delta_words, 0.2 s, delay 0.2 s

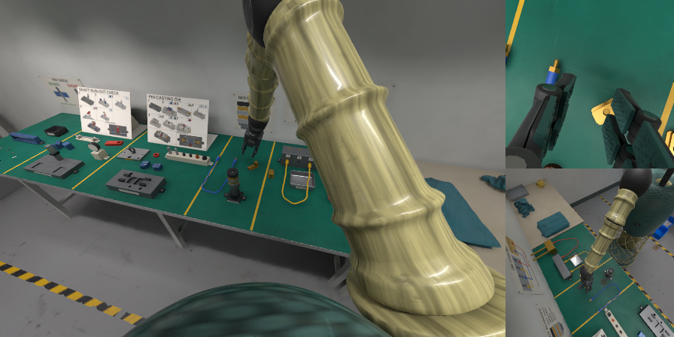R -17 562 743, -18 94 30, 95 25 -20, 40. Base. Camera 672, 0 68 73, 100 0 0

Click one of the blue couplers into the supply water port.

R left 59 down 26 away 11 tipnear 11 ccw 3 tipleft 9
